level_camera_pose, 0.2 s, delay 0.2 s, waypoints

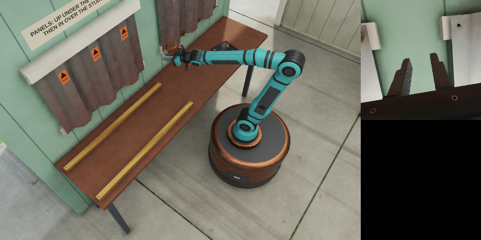R -132 1283 1399, -88 28 37, -36 9 -93, 30. Base. Camera 2289, -2 82 57, 100 3 0
R467821600412528537464509407030 B500500500

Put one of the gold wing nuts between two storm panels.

R497828625436550558439512422027
